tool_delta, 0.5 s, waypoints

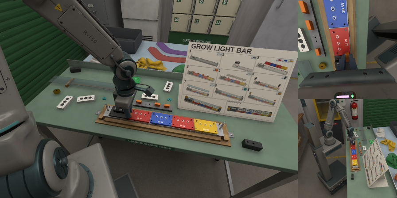R -77 449 368, -1 100 0, -19 0 -98, 11. Base. Camera 509, 1 71 71, 100 -1 0

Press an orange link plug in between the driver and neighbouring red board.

R500500512500500500489 B500500500
